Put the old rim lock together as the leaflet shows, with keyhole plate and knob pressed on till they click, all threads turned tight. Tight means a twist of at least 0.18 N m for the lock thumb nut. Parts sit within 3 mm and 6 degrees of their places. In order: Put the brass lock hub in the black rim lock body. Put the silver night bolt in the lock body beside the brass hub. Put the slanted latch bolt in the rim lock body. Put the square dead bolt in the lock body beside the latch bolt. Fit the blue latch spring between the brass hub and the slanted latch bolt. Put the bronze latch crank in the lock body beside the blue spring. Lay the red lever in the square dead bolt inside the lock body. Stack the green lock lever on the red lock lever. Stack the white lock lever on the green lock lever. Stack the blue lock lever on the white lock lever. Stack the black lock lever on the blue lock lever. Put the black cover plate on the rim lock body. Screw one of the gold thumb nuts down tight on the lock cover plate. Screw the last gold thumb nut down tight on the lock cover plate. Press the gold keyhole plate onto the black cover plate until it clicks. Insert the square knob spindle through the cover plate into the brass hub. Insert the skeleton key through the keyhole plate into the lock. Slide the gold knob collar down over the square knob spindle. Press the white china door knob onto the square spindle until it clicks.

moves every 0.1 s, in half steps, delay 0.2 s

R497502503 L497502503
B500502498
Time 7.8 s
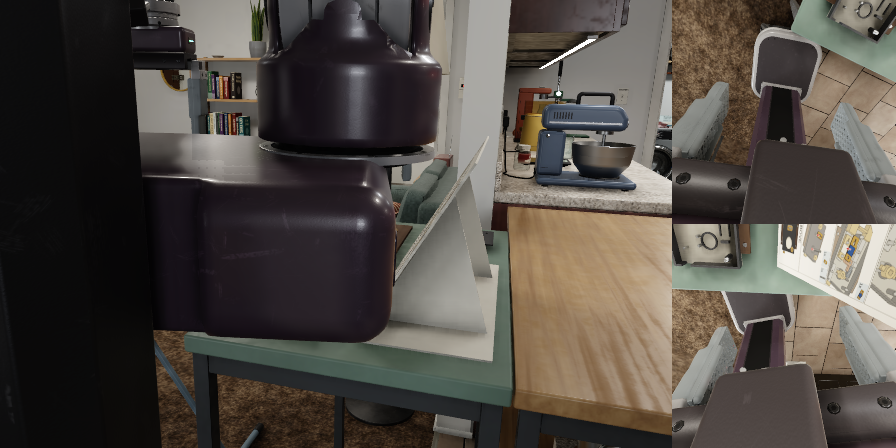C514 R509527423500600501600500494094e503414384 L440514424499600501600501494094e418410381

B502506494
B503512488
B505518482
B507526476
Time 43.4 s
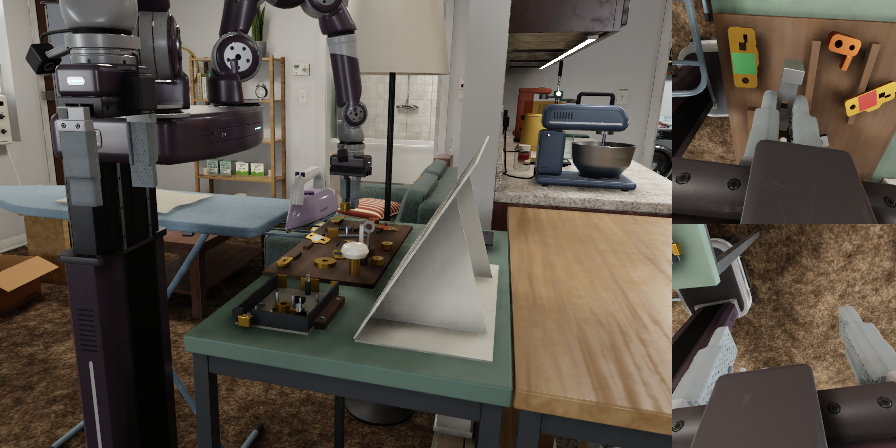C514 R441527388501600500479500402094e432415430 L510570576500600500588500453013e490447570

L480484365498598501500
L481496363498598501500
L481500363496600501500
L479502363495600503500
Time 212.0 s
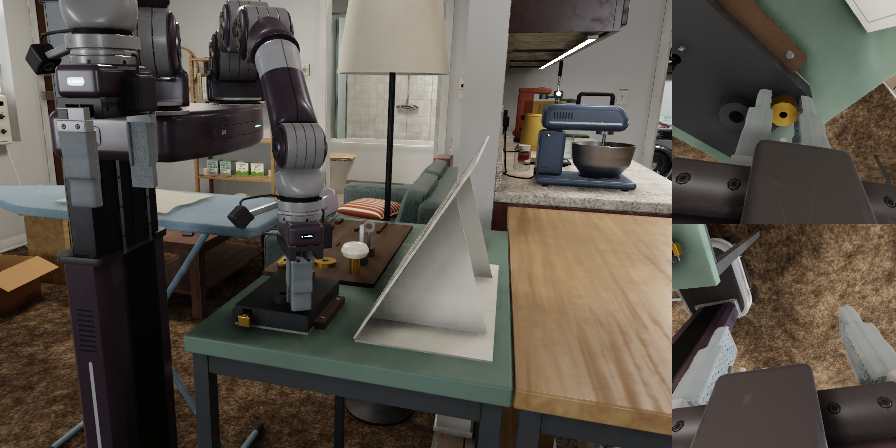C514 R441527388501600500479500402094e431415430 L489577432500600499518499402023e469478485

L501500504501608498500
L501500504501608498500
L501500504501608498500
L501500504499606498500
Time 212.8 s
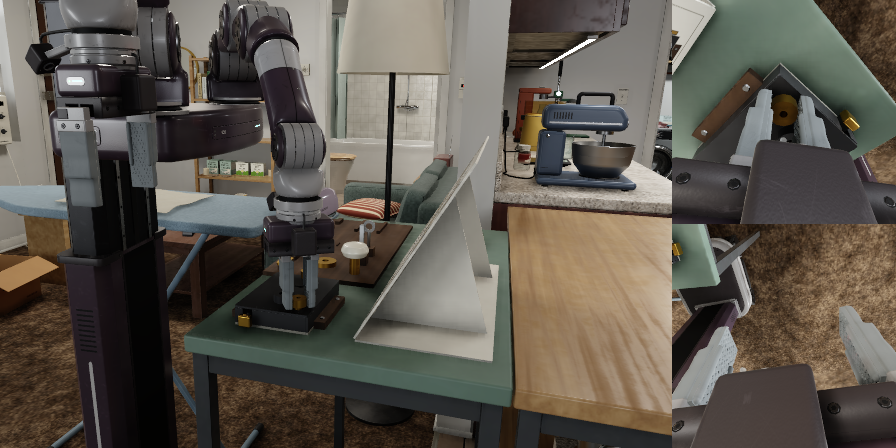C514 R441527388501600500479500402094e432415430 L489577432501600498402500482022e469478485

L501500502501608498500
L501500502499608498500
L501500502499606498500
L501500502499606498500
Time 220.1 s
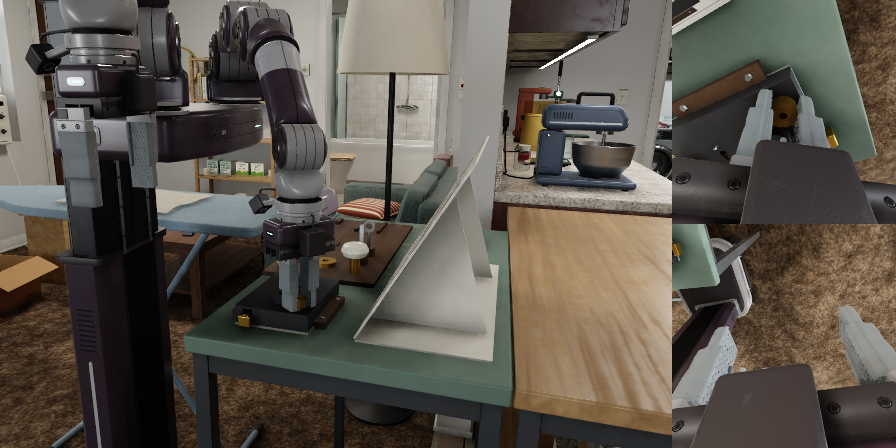C514 R441527388501600500479500402094e432415430 L489577432500600499414500449022e469479485

L500500506501608498500
L502500507501608498500
L502500507499608498500
L502500507499608498500
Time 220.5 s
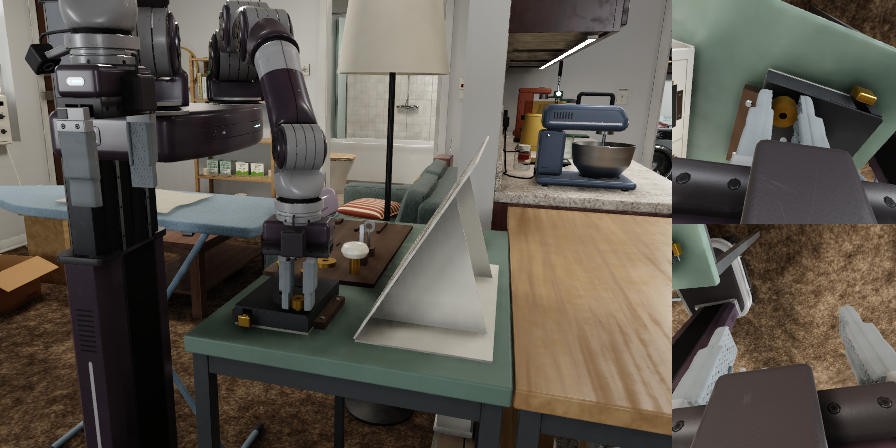C514 R441527388501600500479500402094e431415430 L488577432500600499403500525022e469479485

L502500507499606498500
L505500506499606496500
L505500506499608496500
L505500506499608498500
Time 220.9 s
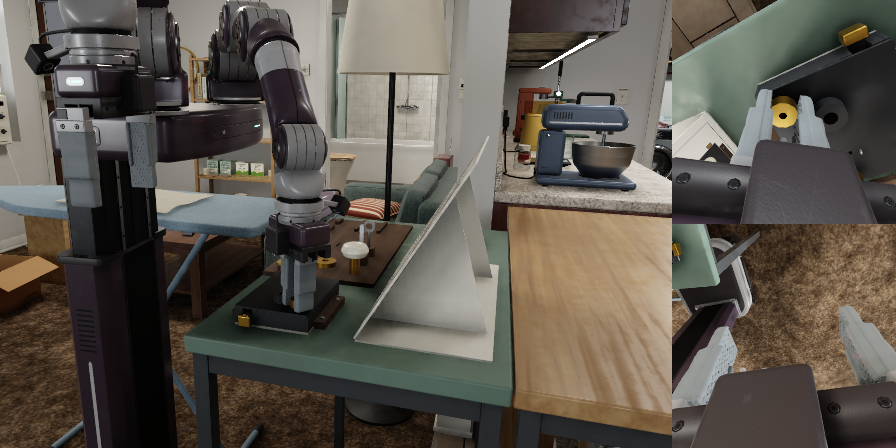C514 R441527388501600500479500402094e431415430 L488577432499600499449500586022e469479485

L505500506499606498500
L505500504497606497500
L505500504497606497500
L505500504497608497500
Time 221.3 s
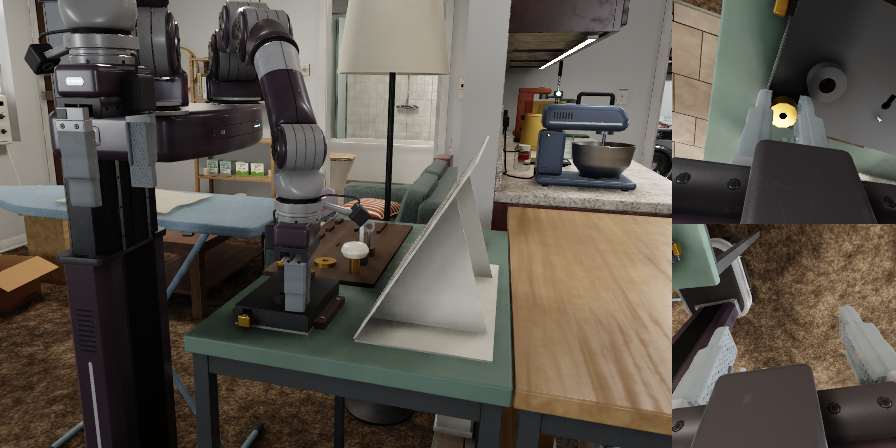C514 R441527388501600500479500402094e431415430 L488577432500600500525500597022e469479485

L503500503497600497500
L504500501499564498500
hold
hold
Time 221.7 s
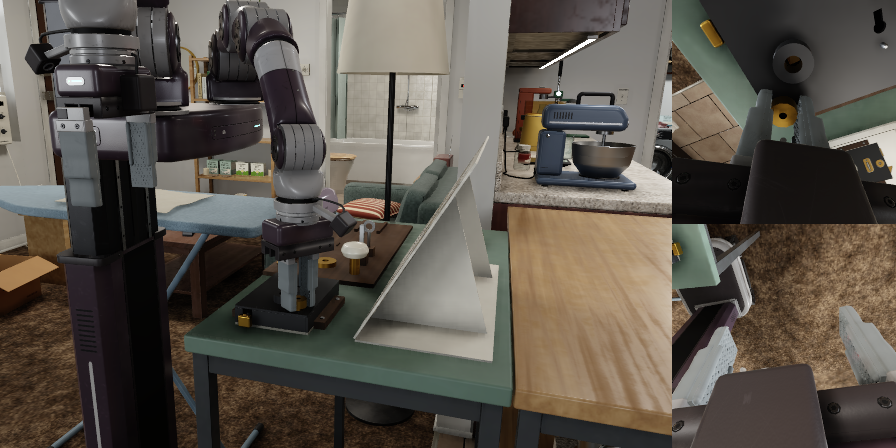C514 R441527388501600500479500402094e432415430 L488577432500600499583500555022e469479485

hold
L499502502500500500500
hold
hold
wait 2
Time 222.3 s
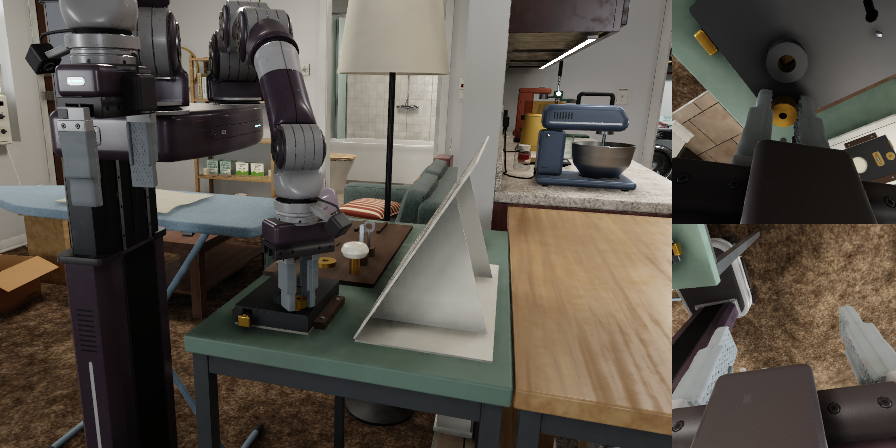C514 R441527388501600500479500402094e432415430 L488577432500600499586500551022e469479485

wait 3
L501502502498484499511
L504502501498464499500
L501502502500434500500
L499500502500410500500
L499500502499400502500
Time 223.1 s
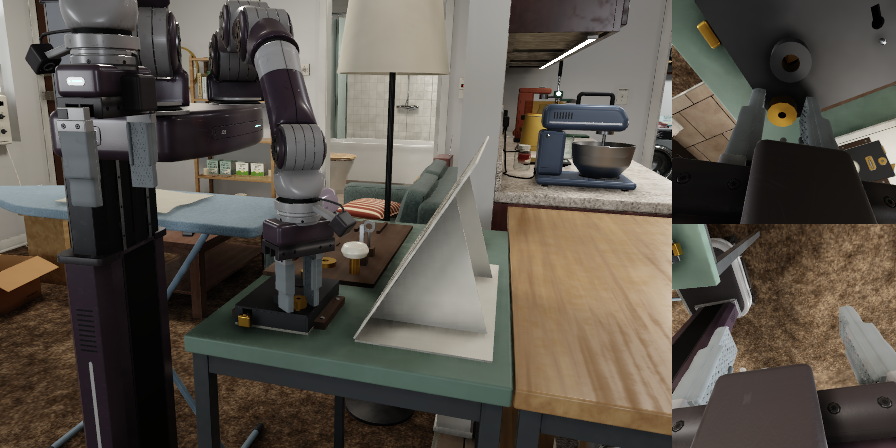C514 R441527388501600500479500402094e432415430 L489577432501600499579500561033e469479485

L499500504499398502500
L499500504502396501500
L498502501502396501500
L498502501499396502500
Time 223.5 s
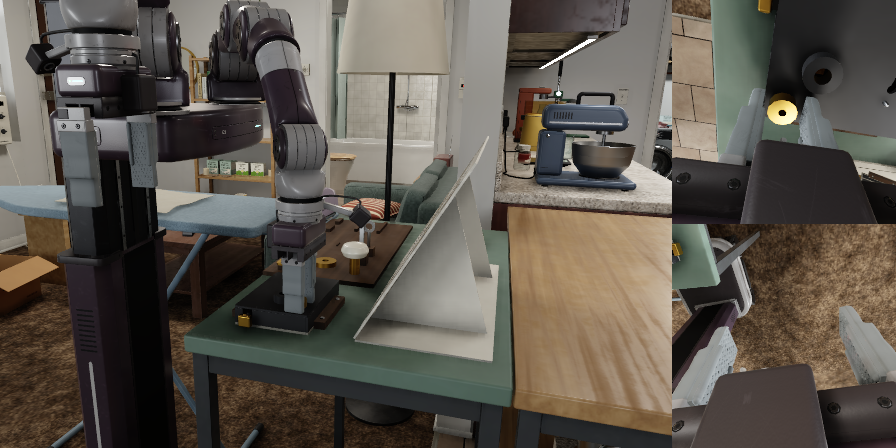C514 R441527388501600500479500402094e432415430 L489577432500600498521502598033e469479485

L497502503499398502500
L495502503500398500500
L496500501502396501500
L498500501501396502500
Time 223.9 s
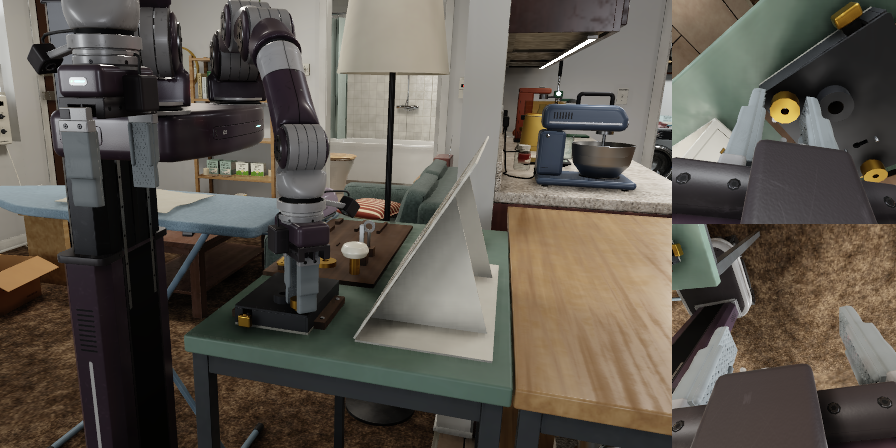C514 R441527388501600500479500402094e432415430 L489577432500600499448501585033e469479485

L501502502499396502500
L497502503499396502500
L495500503499396502500
L497500503500396500500
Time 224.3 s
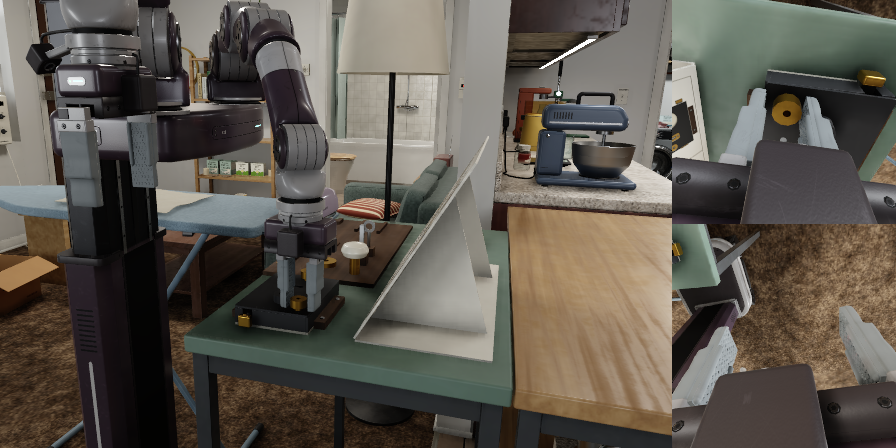C514 R441527388501600500479500402094e432415430 L489577432501600499403501526033e469479485

L499502502500398500500
L499502502499398502500
L499500502499396502500
L499500504499396502500
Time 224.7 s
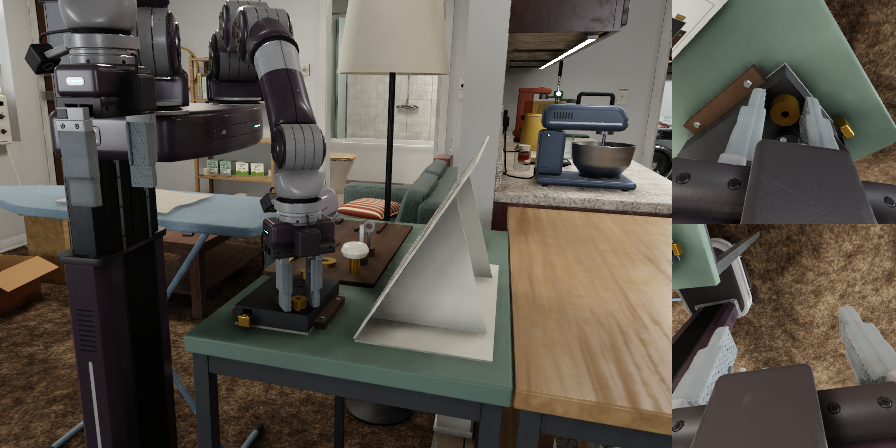C514 R441527388501600500479500402094e431415430 L489577432501600499412500452033e469479485

L499500502499398502500
L499502502501398502500
L499502502502396501500
L499502502500396500500
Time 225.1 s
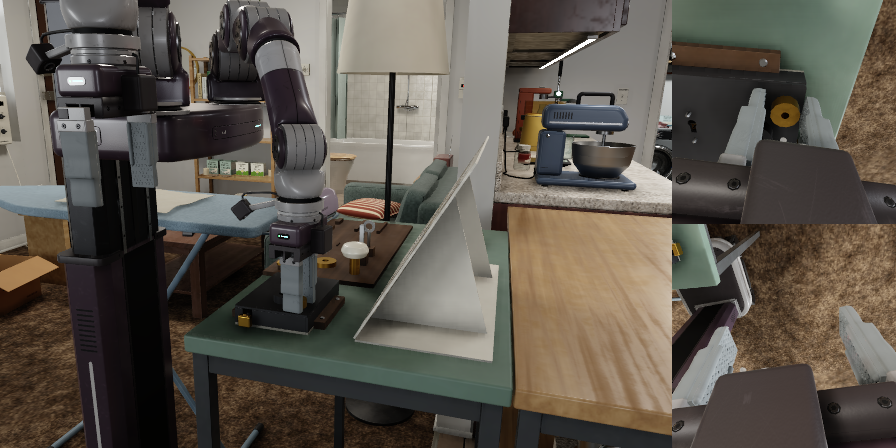C514 R441527388501600500479500402094e432415430 L489577432500600499470499405033e469479485

L498500501498404499500
L495500503499438502500
hold
L498500501
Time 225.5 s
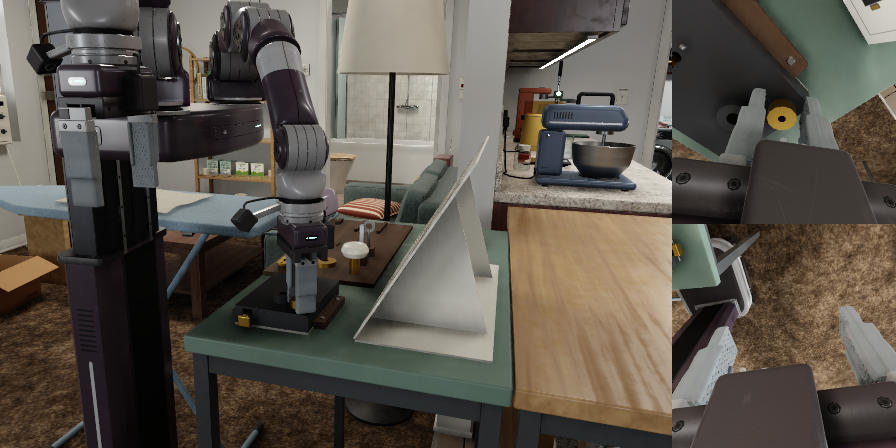C514 R441527388501600500479500402094e432415430 L490577432501600499542499409033e469479485

hold
hold
hold
hold
L498500501
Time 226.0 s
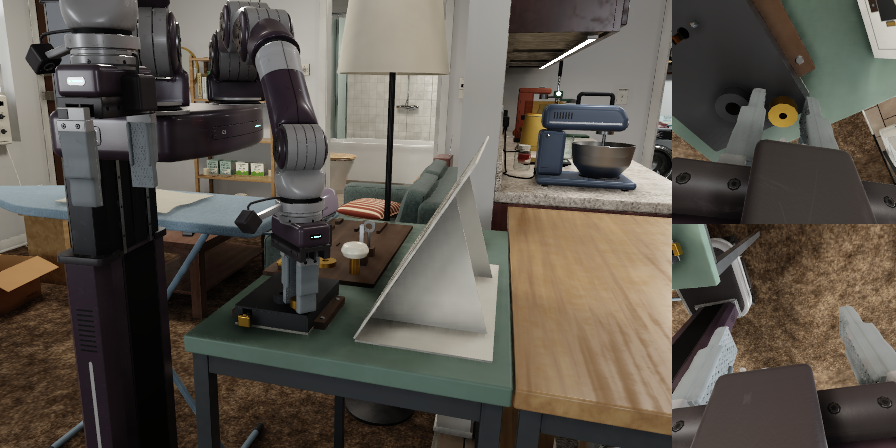C514 R441527388501600500479500402094e432415430 L489577432500600499551499414033e469479485

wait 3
L499502504499542498467
L499502504499584498500
L497502503501602498500
L497502503500604500500
L497502503500604500500
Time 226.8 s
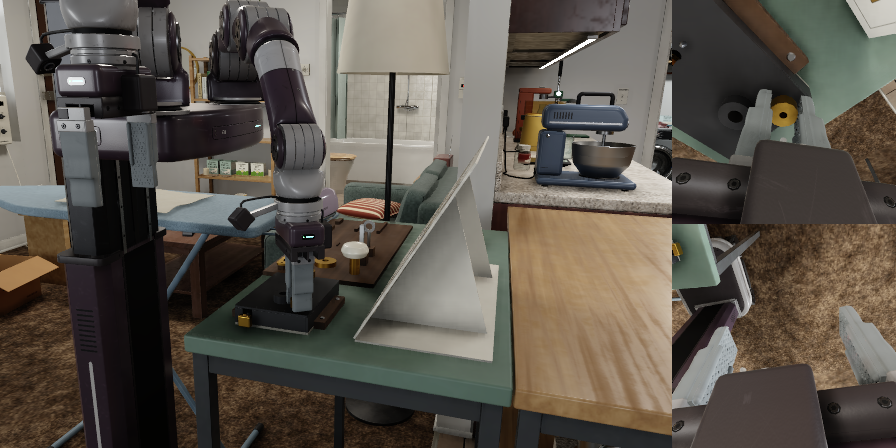C514 R441527388501600500479500402094e432415430 L489577432501600499524498403023e469478485

L499502504500604500500
L499502504501602498500
L499502504499604498500
L499502504498604499500
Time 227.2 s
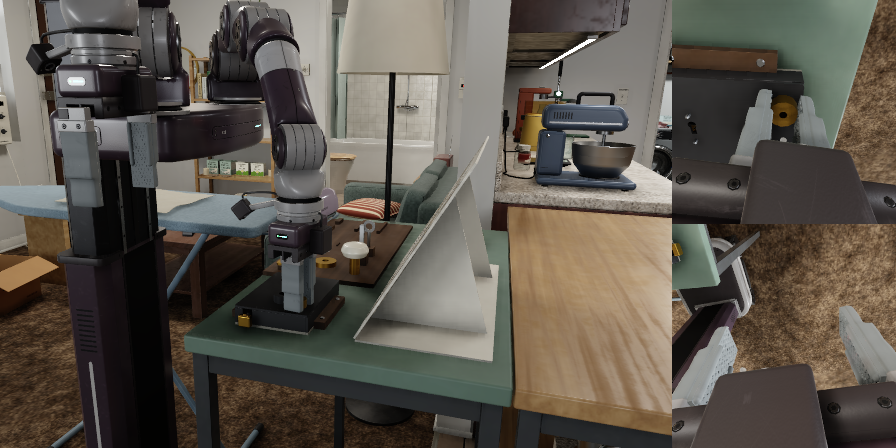C514 R441527388501600500479500402094e432415430 L489577432500600499450499414023e469479485

L499502504500604500500
L499500504501604498500
L499500504501602498500
L499500504501602498500
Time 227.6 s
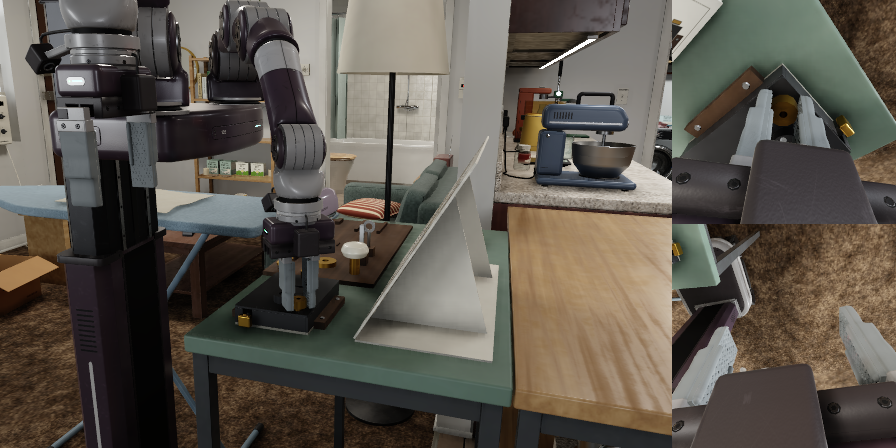C514 R441527388501600500479500402094e432415430 L489577432500600498404500472022e469479485

L499500504501604498500
L499500504499604498500
L499500504499602498500
L501500504499586498500
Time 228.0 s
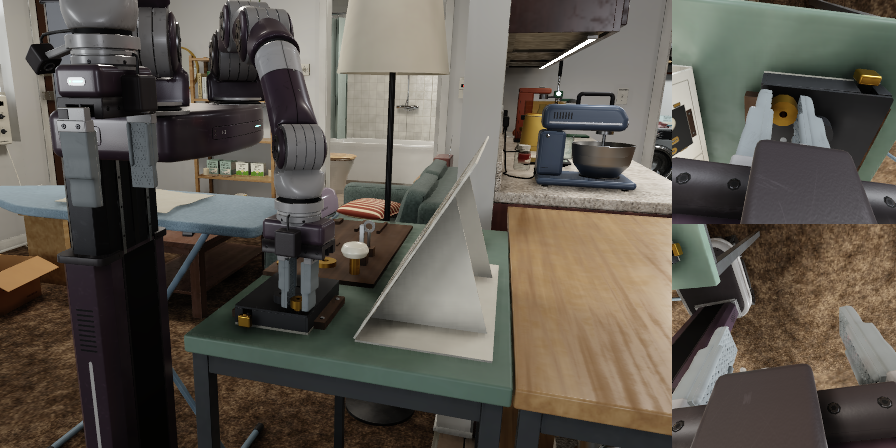C514 R441527388501600500479500402094e432415430 L488577432500600499411500546022e469479485

L501500504499568498500
L501500504499560498500
L499500504499558498500
L499500504499558498500
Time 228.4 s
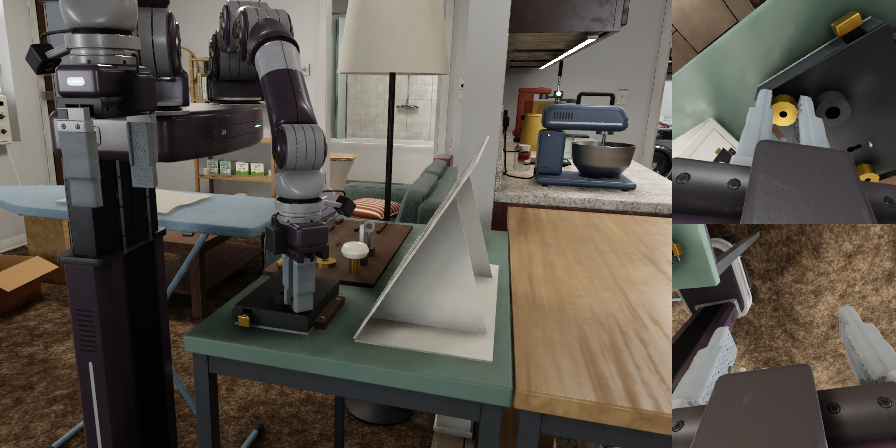C514 R441527388501600500479500402094e432415430 L488577432500600499456501590022e469479485

L499500504499556498500
L499500504498534499500
L499500504500512500500
hold
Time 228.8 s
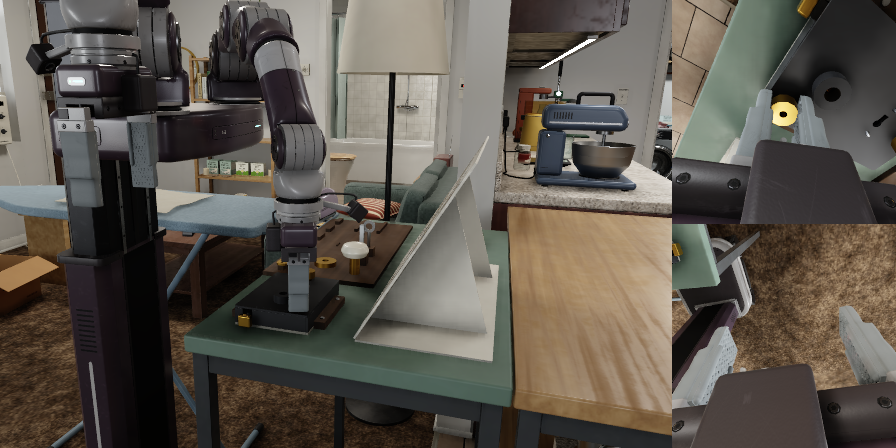C514 R441527388501600500479500402094e432415430 L488577432500600499497501600022e469479485

hold
L499500504498522499500
L499500504498544499500
L499500504498552499500
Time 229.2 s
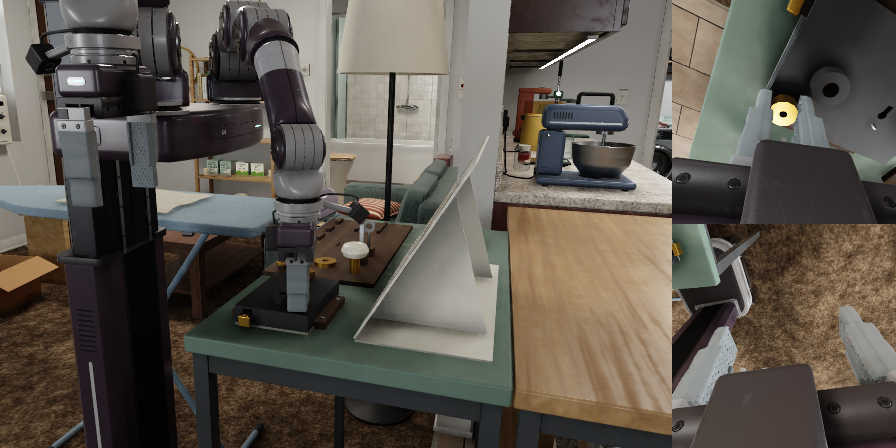C514 R441527388501600500479500402094e432415430 L488577432500600499503501600022e469479485

L499500504498552499500
L499500504500552500500
L499500504500554500500
L499500504498554499500
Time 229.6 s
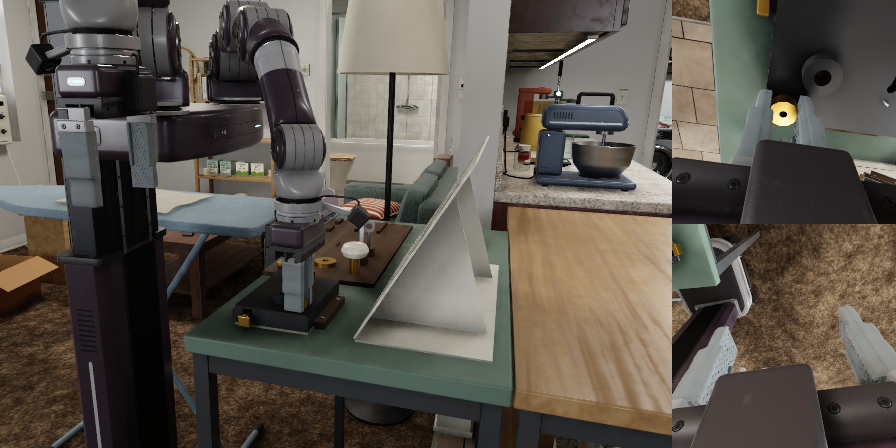C514 R441527388501600500479500402094e432415430 L488577432500600499537501593022e469479485

L499500504498552499500
L499500502500492500500
hold
hold
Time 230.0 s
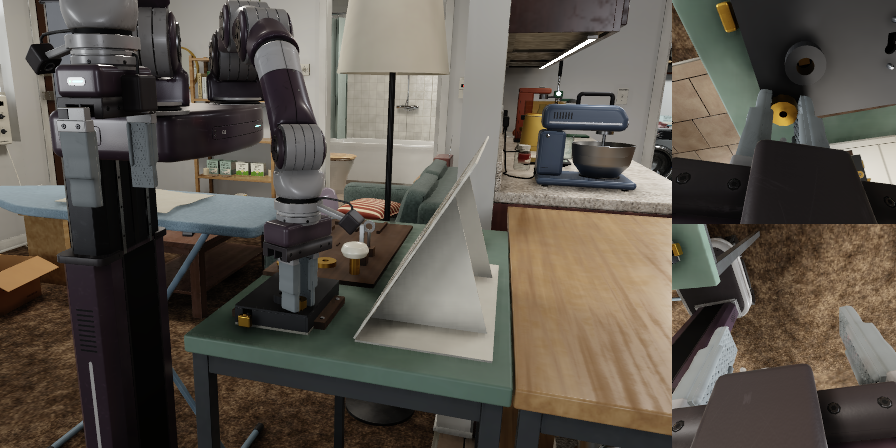C514 R441527388501600500479500402094e432415430 L488577432500600499569500573022e469479485

hold
hold
L499500502500516500500
L499500502500532500500
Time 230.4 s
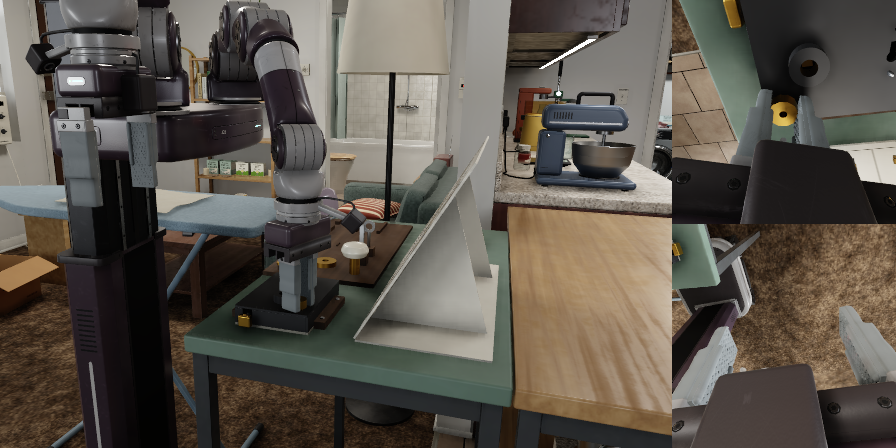C514 R441527388501600500479500402094e432415430 L488577432500600499560500580022e469479485

L499500502498528499500
hold
hold
L499500502500504500537
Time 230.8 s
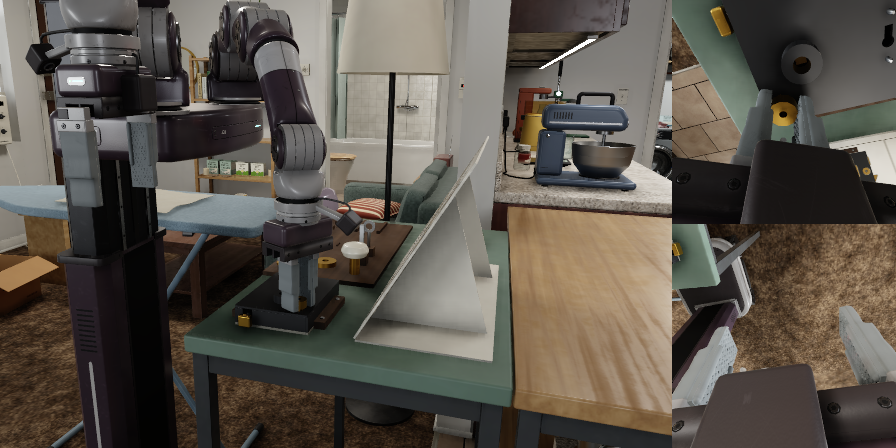C514 R441527388501600500479500402094e432415430 L488577432500600499571500571022e469479485

hold
hold
hold
hold
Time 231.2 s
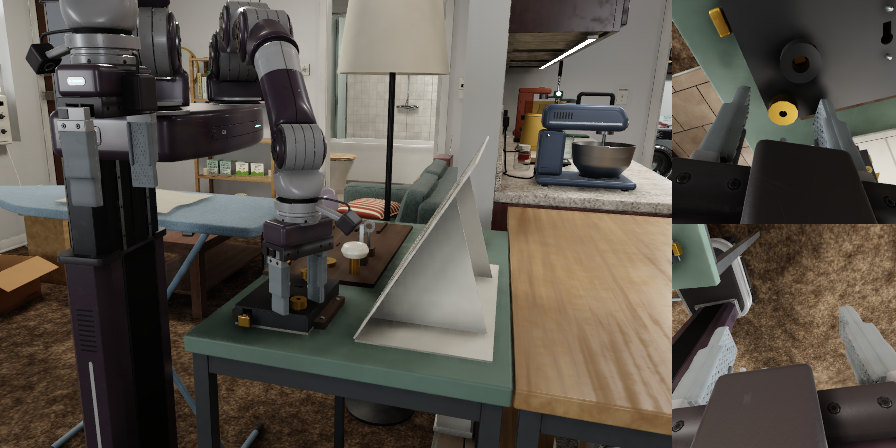C514 R441527388501600500479500402094e432415430 L489577432500600500572500570059e469479485

L497492503
L498480506
L497470512500498500500
L495464524500494500500
L490474549500488500500
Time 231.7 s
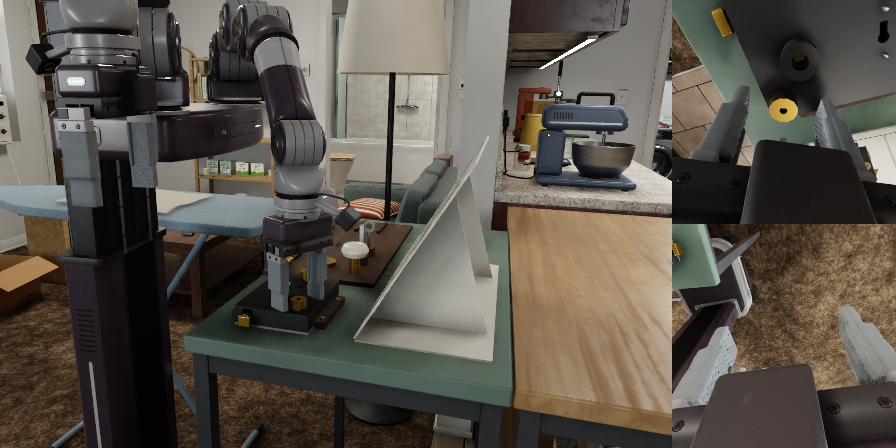C514 R441527388501600500479500402094e432415430 L488575433500600499572500569059e469477485

L486490579500484500500
L480500607502478501500
L478502627502472501500
L475502637502470501500
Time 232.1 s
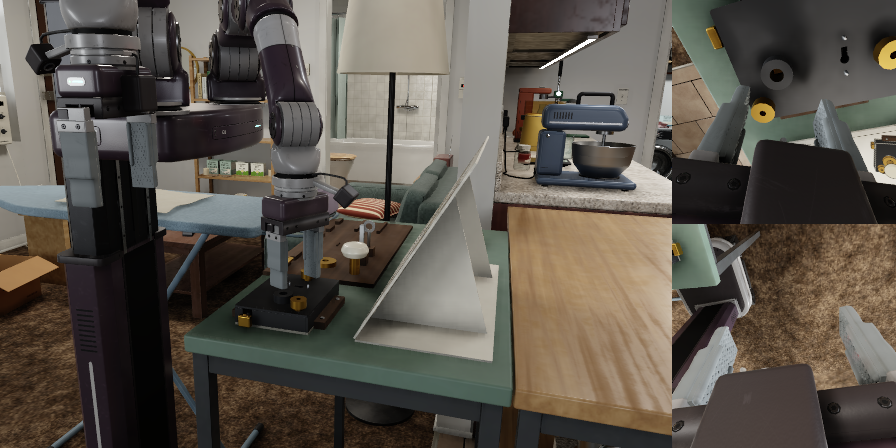C514 R441527388501600500479500402094e432415430 L487570442500600499567501575059e468464489

L475502638502470501500
L475502637502470501500
L476504633502470501500
L479506617504474501500
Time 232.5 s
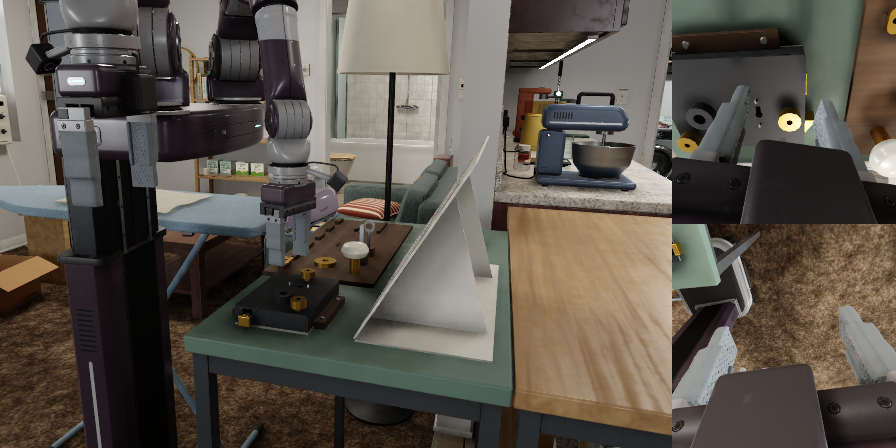C514 R441527388501600500479500402094e432415430 L481570469500600498550501587059e468451498

L483512595504480501500
L488518563502488501500
Re499496502 L491520537502494501500e501510513
L498514516502496501500e498506506
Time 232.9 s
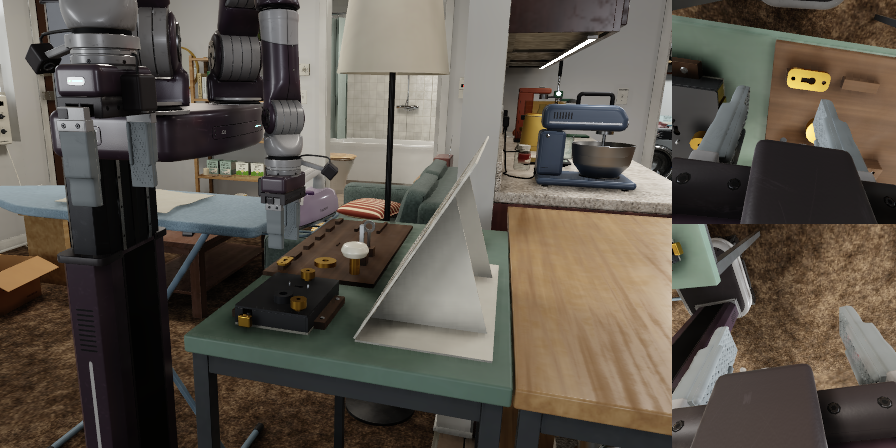C514 R441527388501600500479500402094e431415430 L477571493500600499533501595059e469446506

Le500500500
L499502504
hold
L499504502
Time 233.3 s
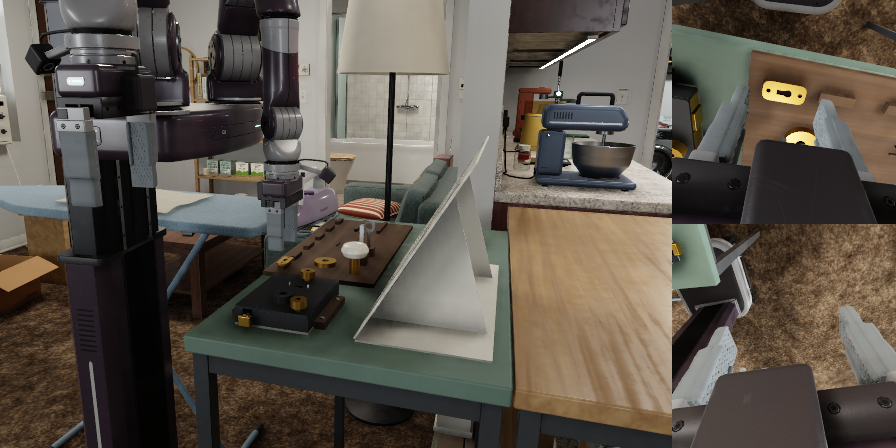C514 R441527388501600500479500402094e432415430 L476573497500600500529500596059e470448507

L504506501
L504510501
Re499498504 L504518501e512510481
L501528502e512516474
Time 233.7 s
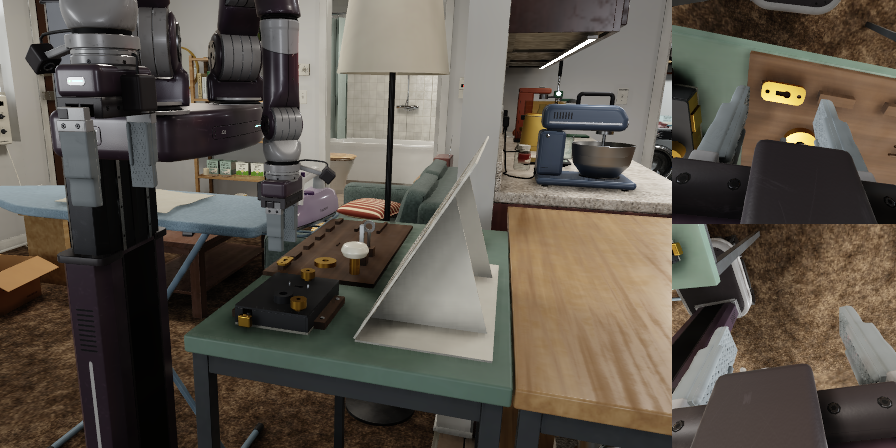C514 R441527388501600500479500402094e432415430 L476574497500600500529500596059e470449507

Re499498504 L499532502e512522474
L499532502e508522479
L499524502498500499500e504516487
L499514502e499506496
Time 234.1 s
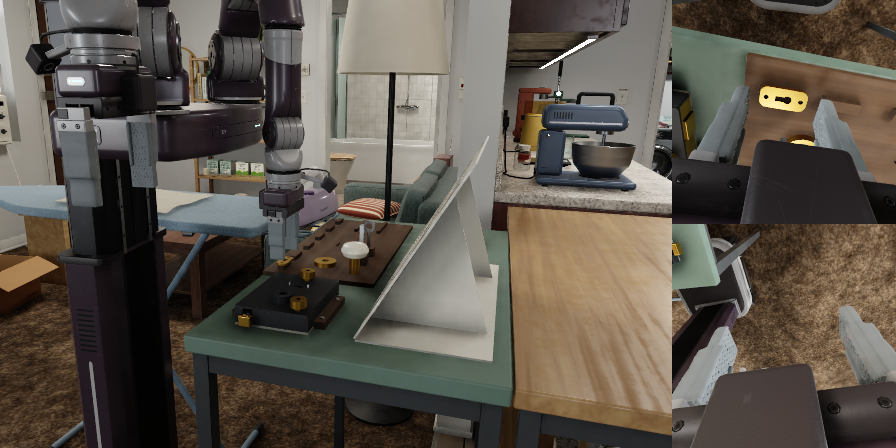C514 R441527388501600500479500402094e432415430 L476578497500600500529500596059e472453503

L499506502e498500499
Le498496499
hold
hold
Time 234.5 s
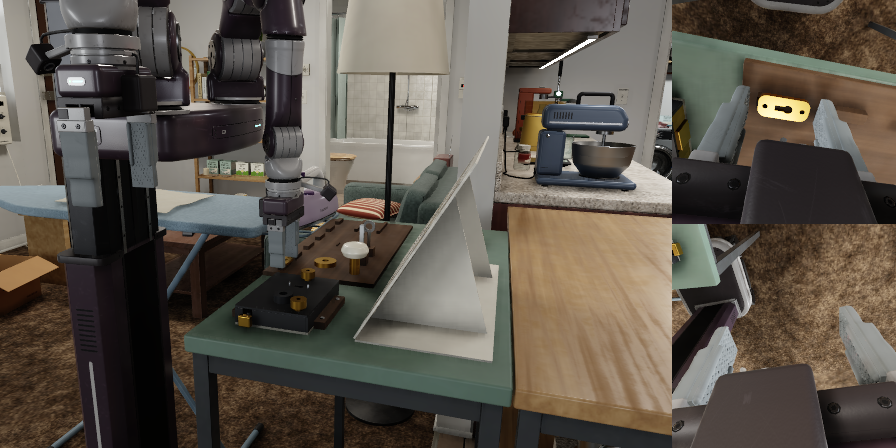C514 R441527388501600500479500402094e432415430 L476582497500600500529500596059e473456501

hold
hold
L499502502500500500460
L499502502500500500460
L499502502500500500460
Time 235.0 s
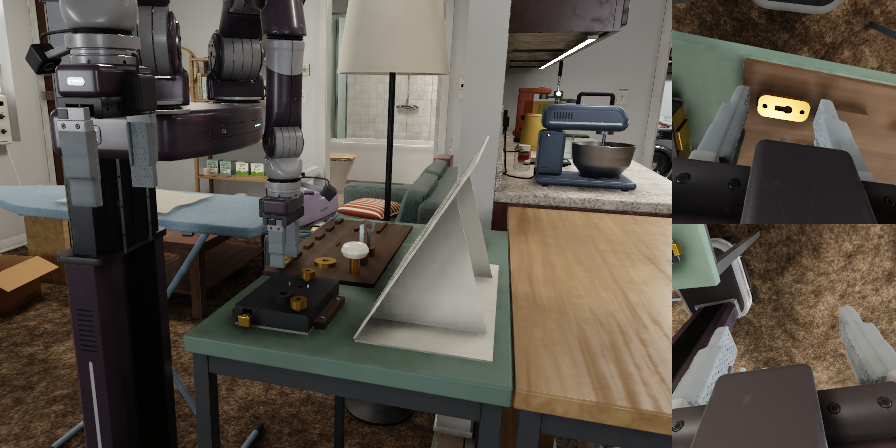C514 R441527388501600500479500402094e432415430 L476582497500600500529500596059e473456501

L499502502500500500490
L499496502500500500490
L499488502500498500490
L500474500500490500500
Re499498504 L501456496500478500500e495450503
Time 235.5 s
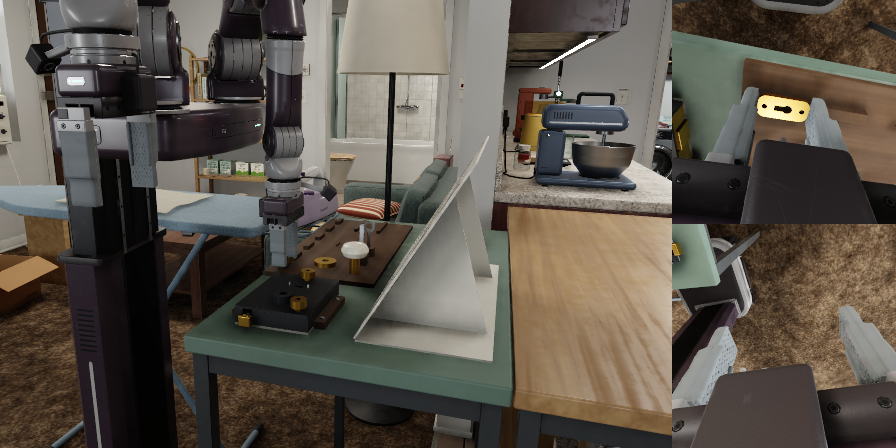C514 R441527388501600500479500402094e432415430 L476581497500600500529500596044e473455501

L501454490500460500500
L503470482500440500500
L504486478500422500500
L507496475500412500500
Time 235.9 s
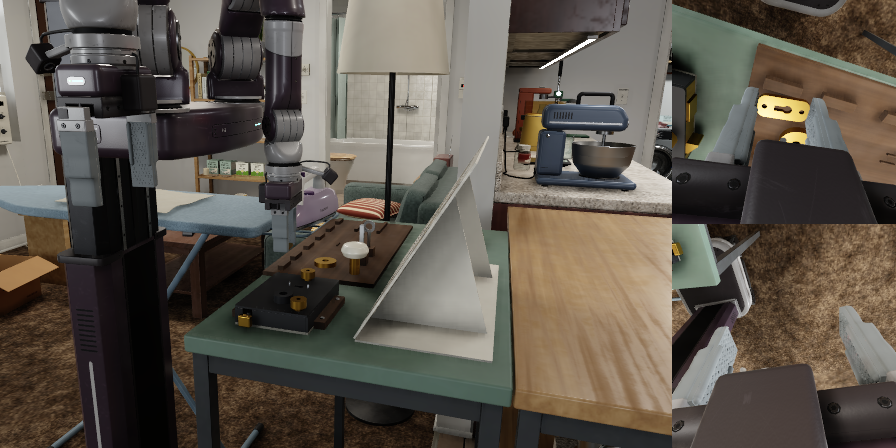C514 R441527388501600500479500402094e432415430 L477573496500600500513500599044e472447502

L508502473500408500500
L506504473500406500500
L505502474500412500500
L504502478498424499500
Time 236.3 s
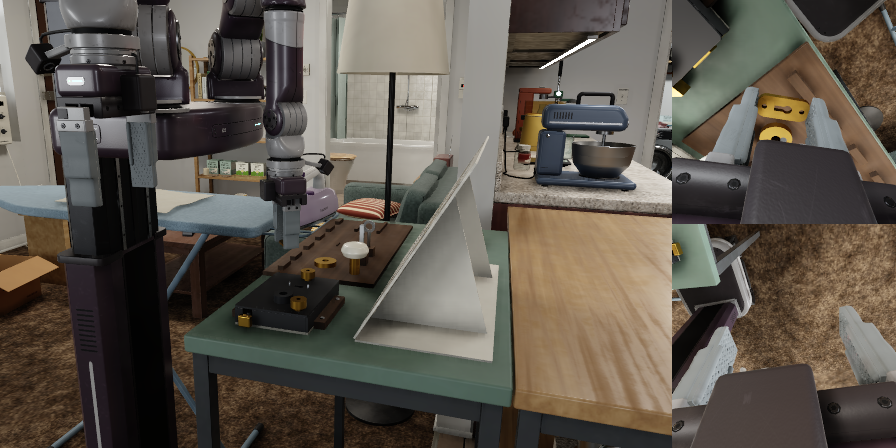C514 R441527388501600500479500402094e431415430 L478571490500600500453500588044e473446498

L505502483498434499500
L506500481500428500500
Re499498502 L507500477500416500500e495500496
L506502471502410501500e491502502
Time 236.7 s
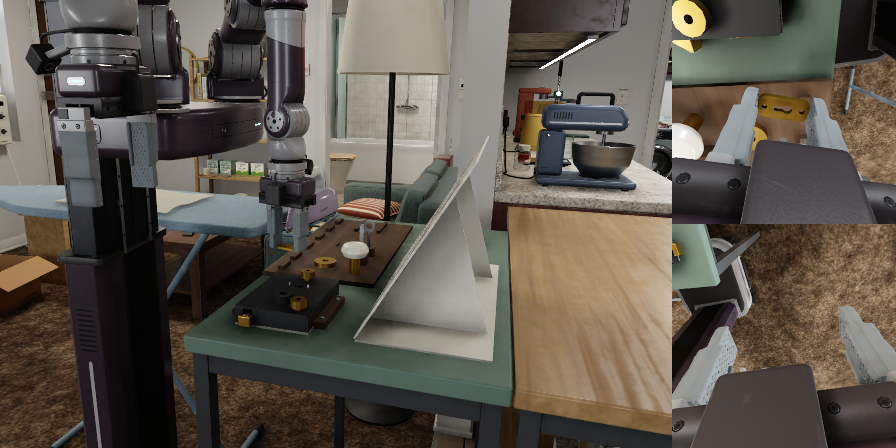C514 R441527388501600500479500402094e432415430 L479571485500600499412500547044e474446494

Re497504510 L508500471502396499500e490500505
L510494472501392498500
L506500473500402500500
L506502473500406500500
